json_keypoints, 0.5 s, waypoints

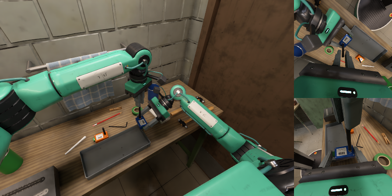R 512 -184 86, -1 85 -53, 100 1 -1, 69. L 534 -182 191, 1 1 -100, -50 87 0, 14. Base. Head -24 41. Camera 132 -37 589, 69 -31 -66, -41 -91 0
{"right": {"points": [513.8, -286.5, 149.0, 467.5, -184.9, 86.3, 556.6, -183.8, 85.7]}, "left": {"points": [532.7, -182.6, 311.2, 525.3, -166.7, 191.3, 542.4, -196.4, 191.2]}, "base": [0.0, 0.0, 0.000], "head": [-0.420, 0.715]}

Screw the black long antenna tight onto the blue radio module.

{"right": {"points": [513.9, -286.3, 149.5, 472.4, -184.7, 86.7, 552.0, -183.7, 86.3]}, "left": {"points": [532.0, -182.4, 310.9, 520.5, -169.4, 191.0, 545.7, -192.5, 190.9]}, "base": [0.0, -0.2, 0.000]}
